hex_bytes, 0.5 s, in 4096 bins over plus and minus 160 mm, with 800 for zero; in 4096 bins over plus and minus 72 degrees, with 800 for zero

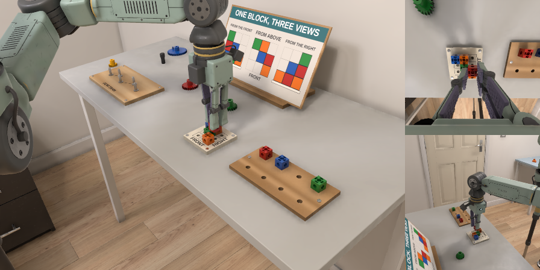R -6 405 687, 0 100 0, 61 0 -79, 19. Camera 475, -4 55 84, 100 8 0

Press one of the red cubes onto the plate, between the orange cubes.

80B7FF8C7800800800FFF
